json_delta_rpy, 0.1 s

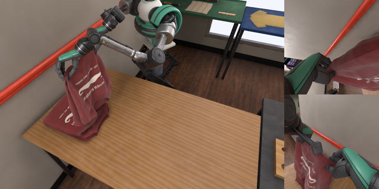R 503 234 1216, 37 31 -88, 86 -48 19, 4, tips 21 41 123, 25 60 126, 5 59 126, -13 53 122, -28 54 109. L 671 364 1213, 39 33 -86, -83 53 -17, 2, tips 16 -42 122, 24 -60 125, 3 -60 125, -13 -56 123, -27 -56 109. Base. Camera 656 1060 1746, -31 -60 -74, -87 49 -3

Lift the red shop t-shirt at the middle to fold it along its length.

{"right": {"rotation": {"roll": -0.1, "pitch": 0.3, "yaw": -0.1}, "grip": 0.00}, "left": {"position": {"x": 0.1, "y": -0.5, "z": -0.5}, "rotation": {"roll": 0.0, "pitch": 0.2, "yaw": 0.0}, "grip": 0.00}}
